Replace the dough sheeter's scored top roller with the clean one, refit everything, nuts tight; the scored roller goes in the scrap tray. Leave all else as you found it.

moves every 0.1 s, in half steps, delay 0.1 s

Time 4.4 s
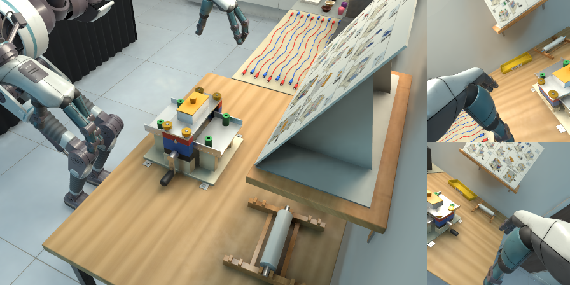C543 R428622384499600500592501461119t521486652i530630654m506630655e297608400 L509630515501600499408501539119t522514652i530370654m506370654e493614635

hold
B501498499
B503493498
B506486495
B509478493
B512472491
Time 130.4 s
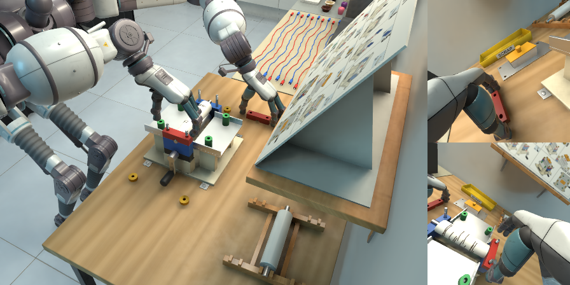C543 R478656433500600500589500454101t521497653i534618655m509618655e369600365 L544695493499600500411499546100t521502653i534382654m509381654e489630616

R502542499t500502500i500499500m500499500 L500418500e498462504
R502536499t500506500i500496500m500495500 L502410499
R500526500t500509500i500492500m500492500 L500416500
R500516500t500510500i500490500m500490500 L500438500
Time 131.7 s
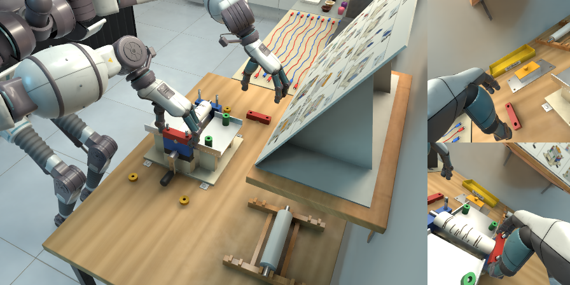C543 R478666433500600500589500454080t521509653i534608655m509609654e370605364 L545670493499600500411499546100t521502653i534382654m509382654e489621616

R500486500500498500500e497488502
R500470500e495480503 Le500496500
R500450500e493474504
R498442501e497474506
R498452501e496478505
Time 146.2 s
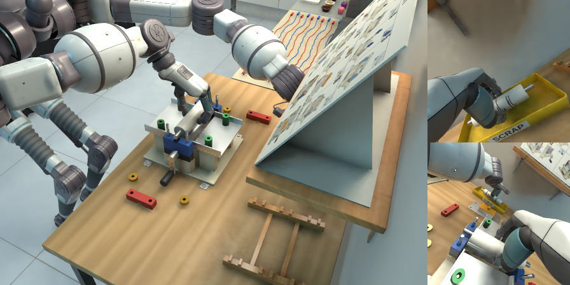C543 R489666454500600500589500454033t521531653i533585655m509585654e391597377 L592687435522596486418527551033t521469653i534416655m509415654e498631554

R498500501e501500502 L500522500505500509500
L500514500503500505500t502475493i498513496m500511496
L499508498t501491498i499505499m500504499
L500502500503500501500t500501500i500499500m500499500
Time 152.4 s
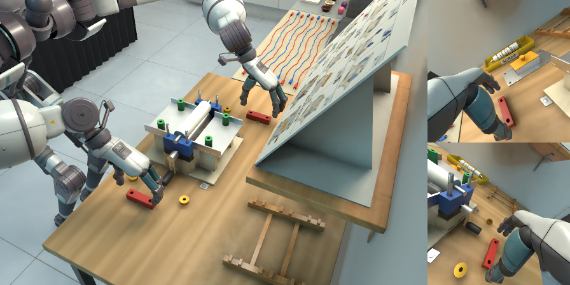C543 R453688401500600500589499455101t521497653i534618655m509618655e328619356 L545685493500600499411501545100t521503653i533382655m509382655e489622616

R503540501501498502500 L500540500
R503542501t500502500i500498500m500498500 L502542499501498502500t500498500m500501500
R501534502t500506500i500494500m500495500 L500534500t500494500i500503499m500505500
R500522500t500509500i500491500m500492500 L500524500t500491500i500506499m500508500
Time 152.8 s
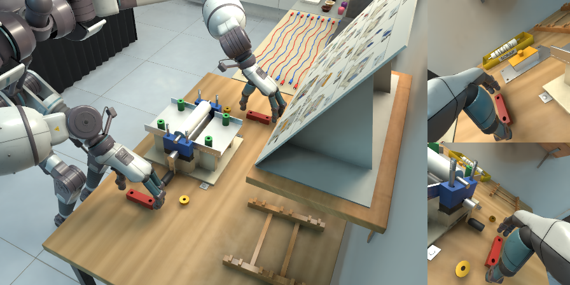C543 R453694402500600500590500456100t521498653i534618655m509618655e330621355 L545692493500600500411500545100t521502653i533382655m509382655e489625616

R500512500t500510500i500490500m500490500 L499514503t500490500i500509500m500510500e500498500
R500508500t500510500i500495500m500489500 L499508503t500490500i500510500m500511500
Rt500501500i500499500m499500500 Lt500501500i500506500m499500500
Rt501512500i499494500m500496499 L500502500t500494500i500501500m500502499
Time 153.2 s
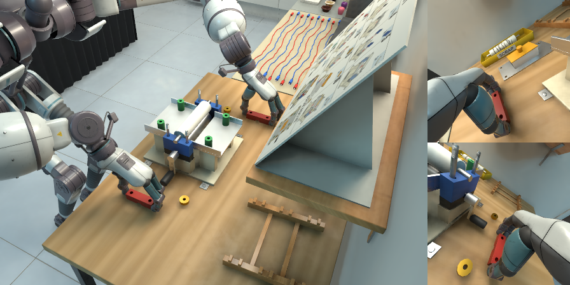C543 R453697402500600500590500455083t521506653i534609654m509609655e330622355 L545696493500600500410500544083t521494653i533390655m509390655e490625615

Rt501526499i499488500m500490498 Lt501479500i500506501m500508499
Rt502535497i499483500m500484498 Lt502466497i499513500m500514498
Ri499483500 Lt502465497i499516500m499516498
Rt502535496i498481499m499482498 Lt502465496i499518499m499518497
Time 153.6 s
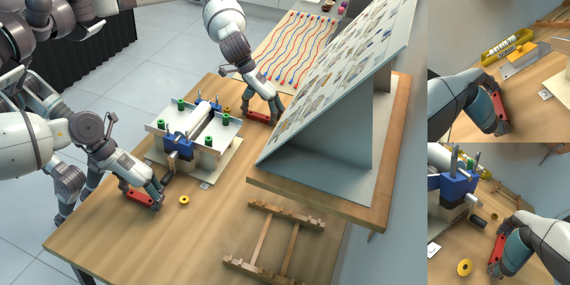C543 R453698402500600500590500455080t521508653i534608654m509609654e330622355 L545696493500600500410500544081t521492653i534391655m509391654e490626615

hold
hold
L500484500i499515499m500519497
L496466498
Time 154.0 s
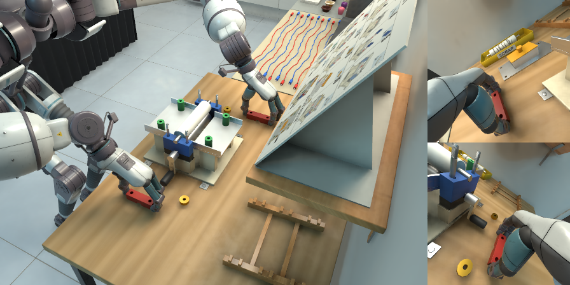C543 R453698402500600500590500455080t522508653i533608655m508608654e330622355 L545696493500600500410500544078t522491653i534393655m509391654e490626615

L478446490
L454434481
L438424473e500464493
L429422470e501458490
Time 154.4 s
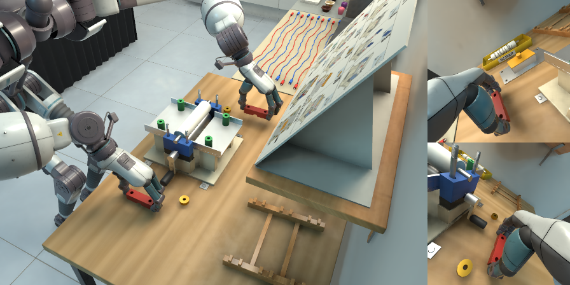C543 R453698402500600500590500455080t522508653i533608655m508608654e330622355 L542688492500600500410500544079t522491654i534392655m509391654e489623616

L428422468502502499500e503458485
L426424469e505462476
L428422468e504460475
Re500494500 L426422469e504460475
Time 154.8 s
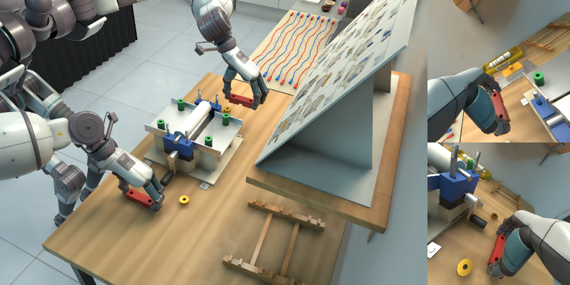C543 R453698402500600500590500455080t522508653i533608655m508608654e330622355 L526671485501600500411501545079t522491654i534391655m509391654e490615613

Rt501536495m500483497 L426422469e503458470
L426426469e503456466
L430442471e503462466
R499502498 L438460473e503470470
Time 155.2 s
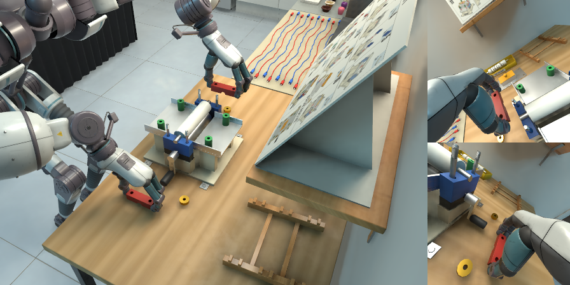C543 R453698402500600500590500455079t521508653i533608655m509608654e330621355 L511655479501600500411501545079t522491654i534391655m509391654e490606607

L454482481
L471496487
L487504494
L494506497
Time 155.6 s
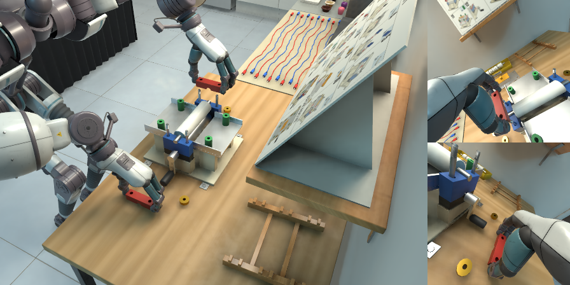C543 R453698401500600500590500455079t521508653i533608655m509608654e330622355 L500650475501600500411500545079t522491654i534391655m509391654e491602602

hold
hold
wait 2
Lt501466496i498517500m501518498
Rt501535496
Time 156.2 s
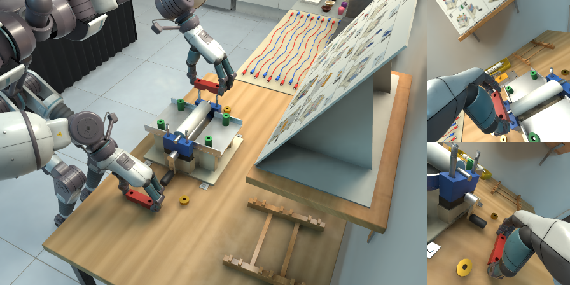C543 R453698401500600500590500455079t521508653i533608655m509608654e330622355 L500651474500600500411500545079t522491654i534391655m509391654e491602601

hold
hold
L500510500
L500520500
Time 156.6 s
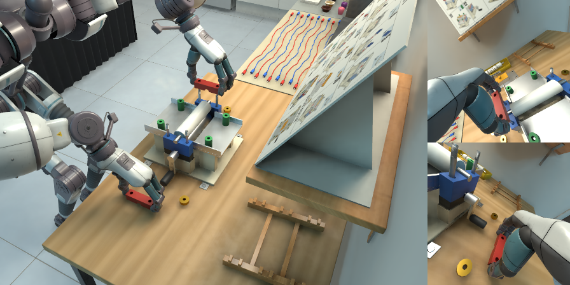C543 R453698402500600500590500455080t521508653i533608655m509608654e330622355 L500651474500600500411500545079t521491654i534391655m510391655e491602601

L500524500500502500500
L503520501
L501514502
L500508500
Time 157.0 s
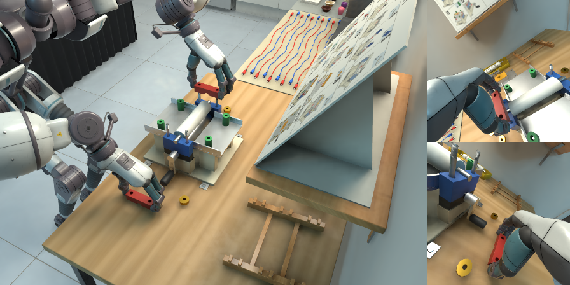C543 R453698401500600500590500455080t521508653i533608655m509608654e330622355 L500655474500600500411500546079t521491654i534391655m510391655e492604602

hold
L500502500
hold
hold
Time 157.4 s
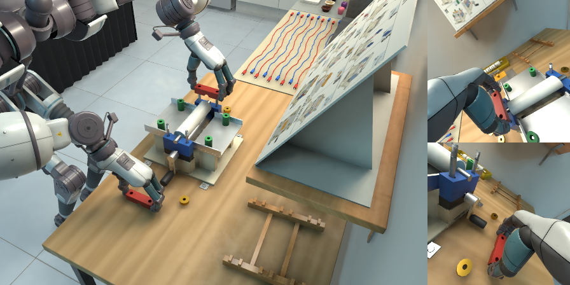C543 R453698401500600500590500455080t521508653i533608655m509608654e330622355 L500656474500600500411500546079t521491654i534391655m510391655e492605602

hold
L502506499
L502512499
L500516500
L500512500e500500500
